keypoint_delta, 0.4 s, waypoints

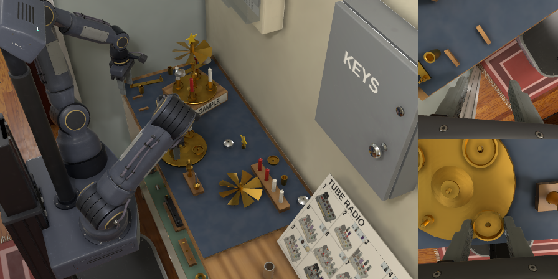R -158 1322 1190, 0 100 -1, 40 -1 -92, 39. L -350 1250 1465, 0 100 0, -28 0 -96, 51. Base. Camera 1386, -2 73 69, 100 3 0

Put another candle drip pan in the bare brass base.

R499517501504501492498500505 L500500500
